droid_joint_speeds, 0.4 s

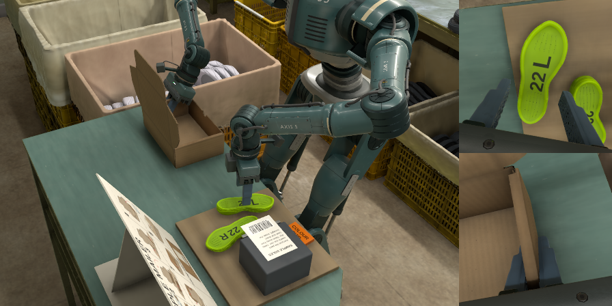R joints 72 54 -110 119 25 -63 90, 447 -219 22, 55 -2 -83, -2 -100 2, 9. L joints 88 51 -108 104 84 -71 -144, 439 236 69, 0 0 -100, 33 94 0, 59. Torso joints 415. Base. Camera 972 1055 966, -40 -67 -62, -87 50 2

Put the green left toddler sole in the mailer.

[0.00, 0.00, 0.00, 0.01, 0.00, 0.00, 0.00, 0.99, -0.17, -0.05, -0.07, -0.09, -0.14, 0.18, 0.03, 0.46, -0.002, 0.000, 0.000, 0.000]
